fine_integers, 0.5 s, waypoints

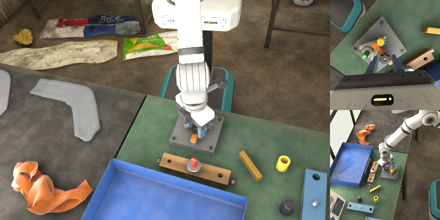R 647 133 62, 0 0 -100, 67 74 0, 40. Camera 1109 231 792, -56 -22 -80, -22 97 -12
64681,13326,6233,11271,29319,37,3994

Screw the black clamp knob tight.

64626,13338,6199,-7343,30528,-42,3994
